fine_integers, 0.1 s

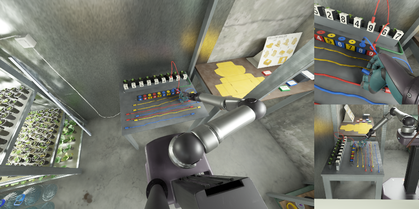R 531 -200 3, 3 39 -92, 100 -9 -1, 12, tips 18 28 107, 17 66 108, 6 43 75, -10 40 66, -21 39 59. Base. Head -12 58. Camera 9 136 854, 52 -11 -85, -21 -98 0
53071,-20039,251,-20972,-19131,-4170,1169,1763,2814,10653,1730,6626,10780,597,4340,7457,-978,4012,6572,-2075,3877,5939,0,0,0,-2166,10129

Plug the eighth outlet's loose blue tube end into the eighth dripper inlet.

52355,-20037,15,-20968,-19139,-4154,1135,1754,2805,10698,1690,6630,10773,560,4353,7433,-1015,4023,6625,-2120,3846,5971,-13,0,-1,-2165,10126
